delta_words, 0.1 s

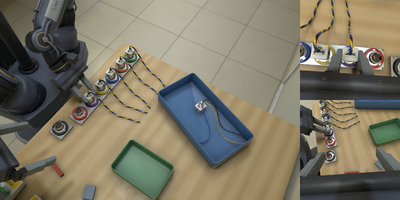R -267 538 212, 52 66 54, 70 2 -71, 110. L -207 691 446, 51 80 -32, -54 0 -84, 32. Camera 741, 0 85 53, 100 0 0

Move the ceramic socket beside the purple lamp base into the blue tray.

R right 0 tipaway 0 L up 9 close 32
